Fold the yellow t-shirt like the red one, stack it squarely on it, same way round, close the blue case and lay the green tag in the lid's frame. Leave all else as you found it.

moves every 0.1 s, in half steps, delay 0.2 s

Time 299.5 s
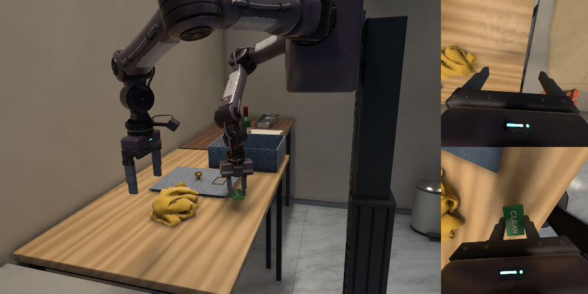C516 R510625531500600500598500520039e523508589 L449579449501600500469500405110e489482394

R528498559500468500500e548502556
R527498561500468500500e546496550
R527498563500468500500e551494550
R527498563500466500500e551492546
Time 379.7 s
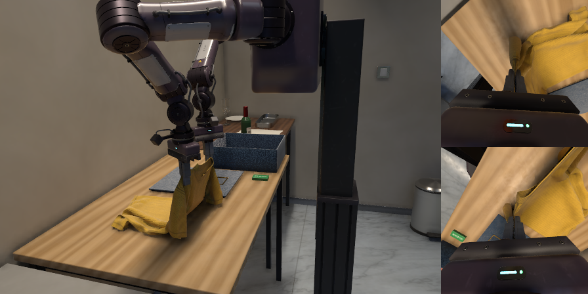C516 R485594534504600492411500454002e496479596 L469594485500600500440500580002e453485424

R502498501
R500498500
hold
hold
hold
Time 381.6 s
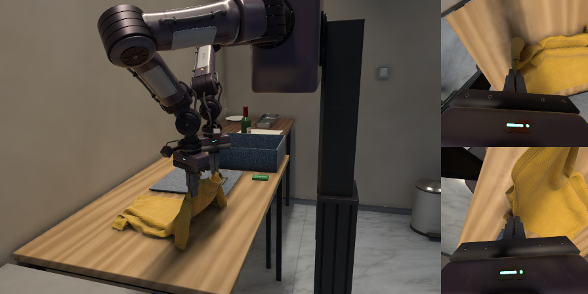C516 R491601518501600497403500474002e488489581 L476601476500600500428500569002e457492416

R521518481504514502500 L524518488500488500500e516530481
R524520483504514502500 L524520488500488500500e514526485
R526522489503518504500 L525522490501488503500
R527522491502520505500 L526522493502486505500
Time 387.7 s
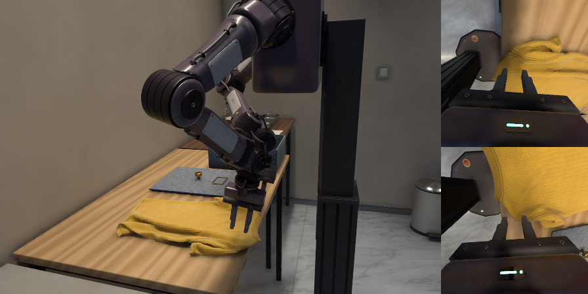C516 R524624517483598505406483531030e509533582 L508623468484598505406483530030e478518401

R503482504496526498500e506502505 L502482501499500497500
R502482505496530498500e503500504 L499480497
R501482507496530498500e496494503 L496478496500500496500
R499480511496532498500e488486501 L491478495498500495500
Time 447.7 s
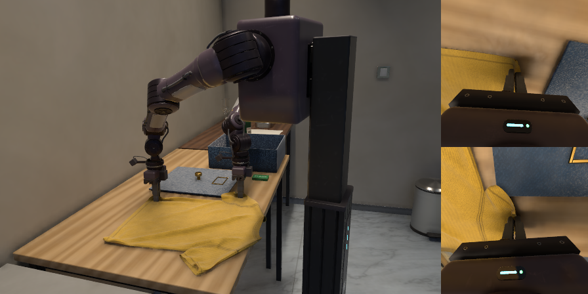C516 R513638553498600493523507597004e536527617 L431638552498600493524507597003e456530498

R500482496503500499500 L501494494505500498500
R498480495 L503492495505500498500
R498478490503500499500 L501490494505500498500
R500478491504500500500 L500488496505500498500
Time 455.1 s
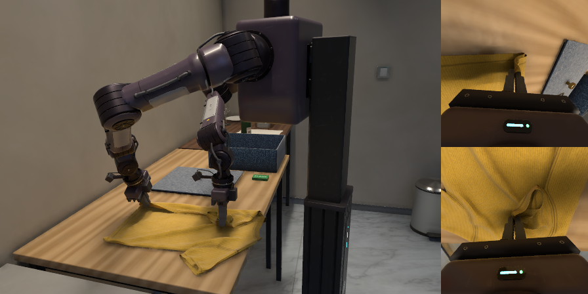C516 R496634493497600492523508597015e496535566 L426633533514589543520455587002e439528445

R502498496 L502498496
R502498496 L502498496
hold
R502500501
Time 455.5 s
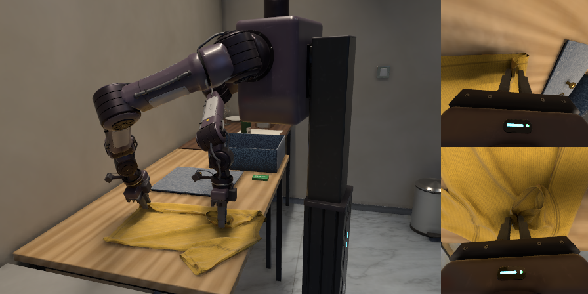C516 R495634492497600492523508597017e496535565 L426633532514589543520455587015e439528444

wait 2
L503498499
R500500496497500501500 L499500493497500501500
R497500487493500501500 L497502487492500503500
R496500485490500502500 L496504485489500504500
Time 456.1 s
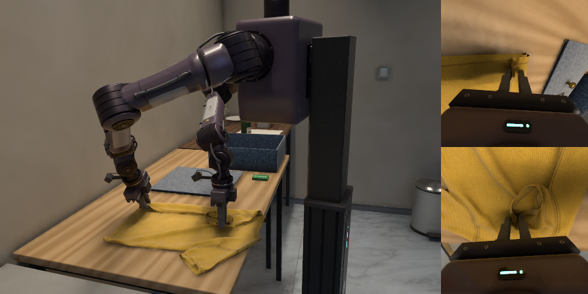C516 R495634491497600491523509597017e496535565 L426633531514590542520456587015e439528444

R497498487489500504500 L497504483489500504500
R498498486489500504500 L496502482488498505500
R496498485489502504500 L497500480488500505500
R497498483489500504500 L497500480487500504500
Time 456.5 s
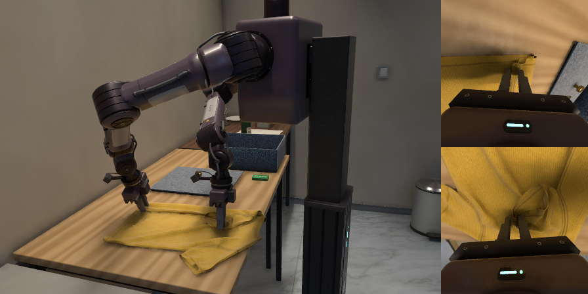C516 R494634488495599484523517596017e497536567 L425635528511593535521464591015e438527445

R497500483489500504500 L497500480487500504500
R499498484491500504500 L495498479484500505500
R498494486494500504500 L496496478481500506500
R498490486 L494490477480500508500
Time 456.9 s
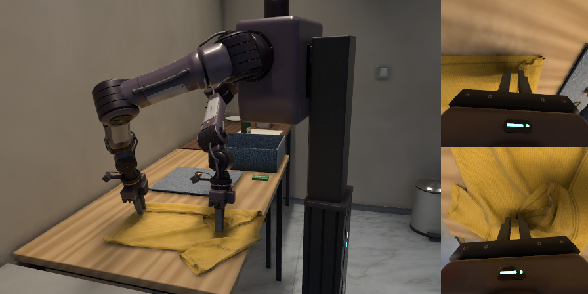C516 R493634484492597477523524594017e498537569 L423635523508597525522474594015e438525447

R496486485 L497486476481500506500
R497482487 L496480478479500505500
R498478490 L496478478478500507500
R500476496 L495474484483500507500e495480527
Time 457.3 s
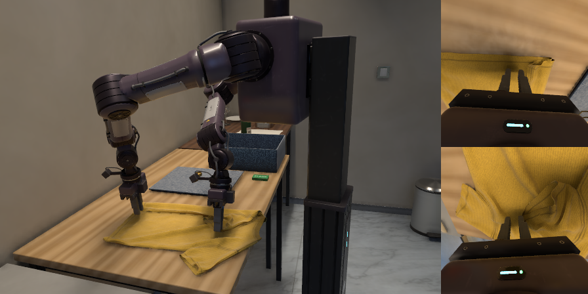C516 R492631481492597476523526594017e497536568 L422632518504599510523489597015e437522451

R502474501501500498500 L500474487487500504500e497480514
R503474508504500497500 L502472487e496482503
R503472513505500498500 L503472490
R502472519e493476510 L501468489
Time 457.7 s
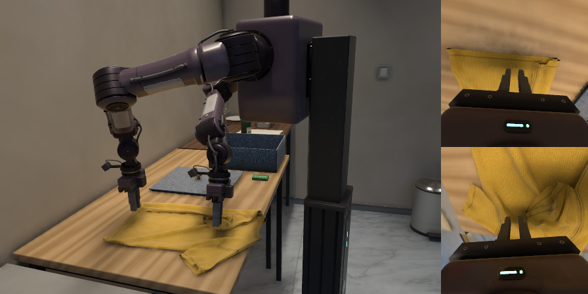C516 R491626481493597477523524594017e496534567 L421627514500600500523500597015e436518453

R501470525504500500500 L505468491
R503468533505500498500 L508466493
R503466538505500498500 L508466493
R502466539505500498500 L508464493
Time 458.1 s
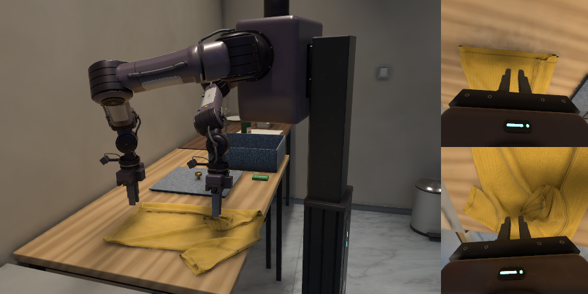C516 R491619486494598480523521595017e495529570 L421620512500600500523500597015e435514449

R503466542 L508464493
R502466544503500499500 L510464494
R502466544505500498500 L510464494
R504468545 L511466496
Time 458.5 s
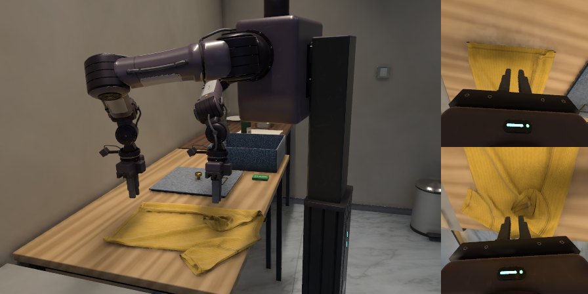C516 R491612495495598483523518596017e495523578 L422612510500600500523500597015e435510445

R505470543503500499500 L509468496
R506472541503500499500 L510470498
R503474538503500499500 L510472498
R502484523503500499500 L507482499
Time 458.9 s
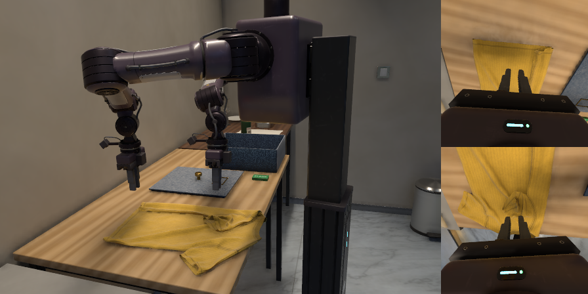C516 R492605505496599485523515596017e497518585 L424606510500600500523500597015e435507443

R503494508
hold
R503500499
R504504500500500500496 L504500496500500500524
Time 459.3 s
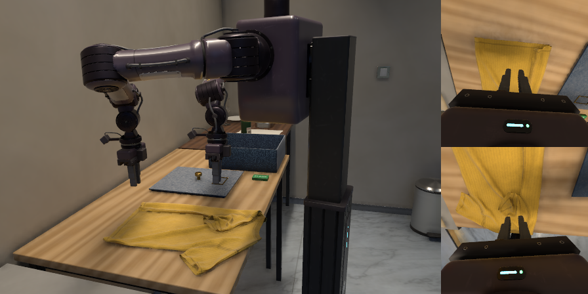C516 R492603508496599487524514596017e498516588 L424603509500600500523500597015e435506442

R509524505497500501500 L516498477
R514544507 L528498454
R517550506496500503500 L533498443500502500500
R516548504496500503500 L533498443
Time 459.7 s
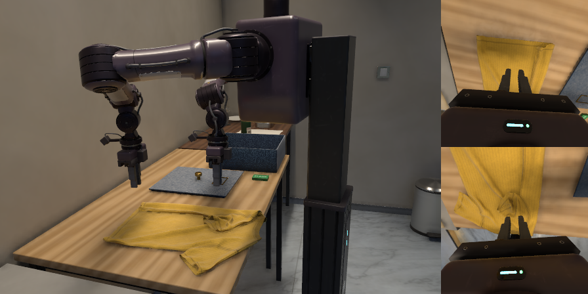C516 R493609508496599486523515596013e500520589 L427604504500600500523500597020e436506436

R514548503495500502500 L532498445
R512544504495500502500 L532500446
R512540504496500503500 L532500449e517494457
R510536503496500503500 L532498449
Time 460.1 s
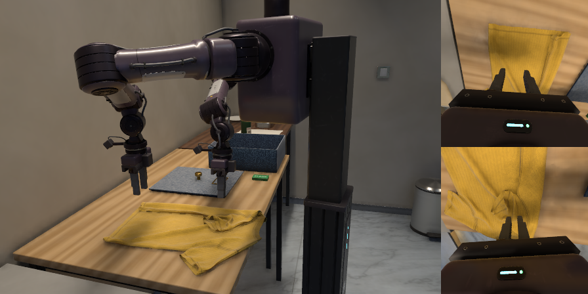C516 R496619509495598482523518596013e503526591 L434603492500600501524499597039e440506424

R506534501495500502500 L530498450500502500500
R505530498 L532500451
R504528500496500503500e507508504 L531500453
R504524500496500503500 L530498455
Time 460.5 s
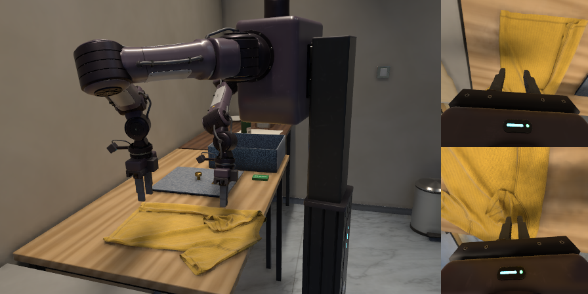C516 R497627509494598480523521595013e506531592 L440604480500600501525499597039e445505413

R504522500497500501500 L530498459
R501520498497500501500 L532498460498502499500
R498516495 L529498461
R498514490 L530500463
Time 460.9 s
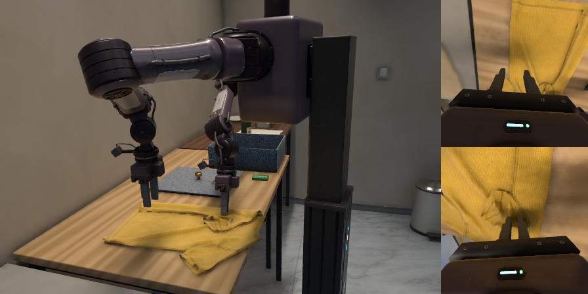C516 R497632509493597477522524595013e507533593 L446603471500600500525500597039e452505403

R496508489 L528500467
R495504488 L529498470502500501500
R493500487 L529500470504500500500
R494500486 L529502470505500498500
